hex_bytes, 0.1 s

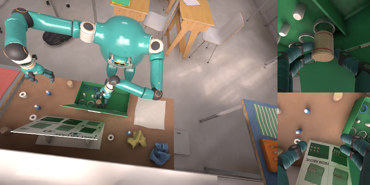R -424 728 385, 0 100 2, 97 0 23, 62, tips 0 -40 146, 12 39 146, -12 39 146. L -125 920 345, -44 83 -34, 62 1 -78, 33, tips 0 25 145, 12 -26 147, -12 -25 146. Base. Camera 1028, 17 89 43, 98 -18 0

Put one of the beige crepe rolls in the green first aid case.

80080080080080080082B8008008008008008008008008008207FA81D800800800DAF800800800800800800800800800800800800
